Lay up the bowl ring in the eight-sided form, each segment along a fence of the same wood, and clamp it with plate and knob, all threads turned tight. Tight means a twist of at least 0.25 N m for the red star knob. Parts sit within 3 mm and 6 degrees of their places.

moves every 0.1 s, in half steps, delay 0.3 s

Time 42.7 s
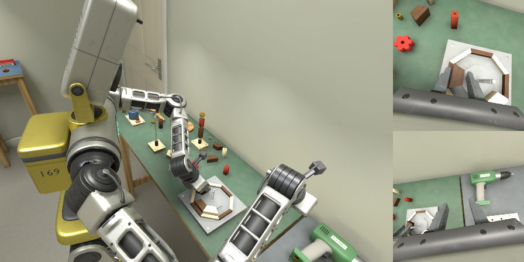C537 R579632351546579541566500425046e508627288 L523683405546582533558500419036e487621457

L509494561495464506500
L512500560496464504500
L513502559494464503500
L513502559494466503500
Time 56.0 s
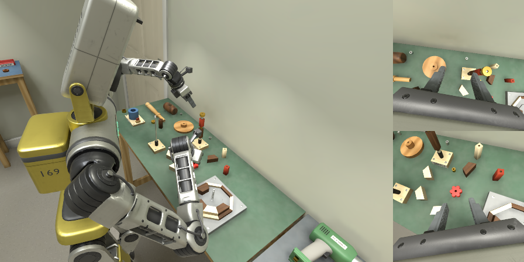C537 R507672431520581555594500466046e507656335 L504641500547584527549500413058e411605512

R439538569500488500500 L491566565504502493500
R445534561500490500500 L494570547503502494500
R458526548500490503500 L500560530
R473518532 L500542514501500499500
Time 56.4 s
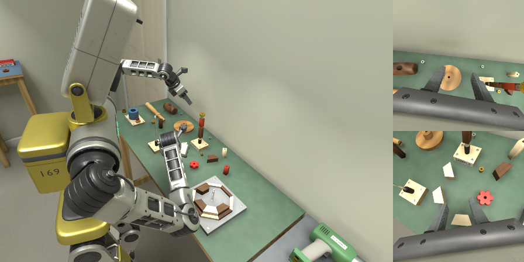C537 R492681448514582556597500475046e501658351 L500651521551581528548500412058e400606510

R486510515500496500500e499494513 L502520504
L500504500
hold
hold
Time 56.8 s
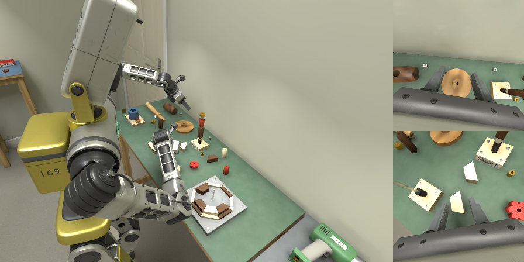C537 R482687459510582556598501481046e496659360 L499664528554579528547500412058e399607510

R500502500 L500500500
R500506503
R500508503500502500500
R499510504
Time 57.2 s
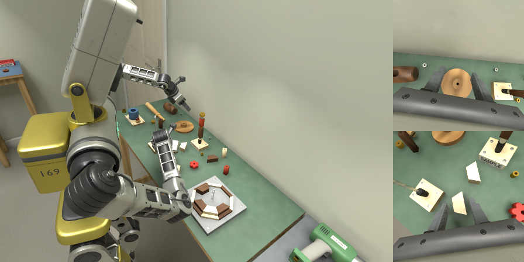C537 R482687459510582557598500483046e496658361 L499665528554579529547500412058e399607510

R500510506
R502510504
R502510504e504496501
R500510506e506494503
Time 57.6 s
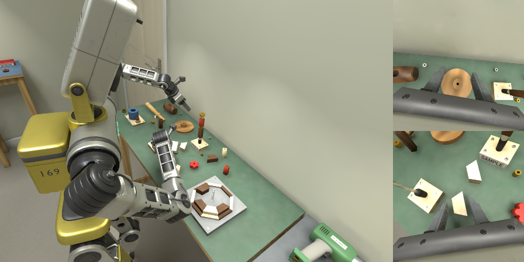C537 R482689460510582556598500482046e496659361 L499665528554579529547500412058e399607510

R500508503e503496503
Re501498501
hold
hold
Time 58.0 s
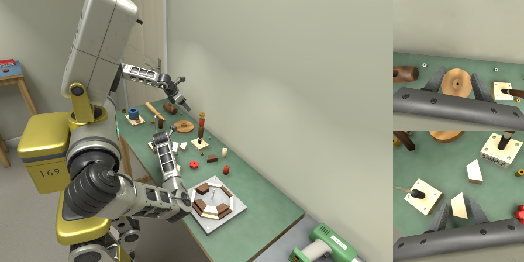C537 R482692461510582556598500482046e496658361 L499665528554579529547500412058e399607510

R501500501500500500469
hold
hold
hold
hold
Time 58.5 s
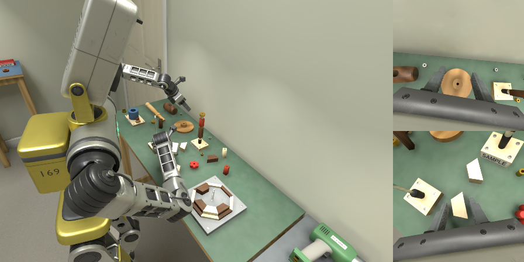C537 R482692461510582556598500482044e496658361 L499664528554579529547500412058e399607510

hold
R500484500
R501468499500498500500
R509462487500486500500
R520466475500472500500
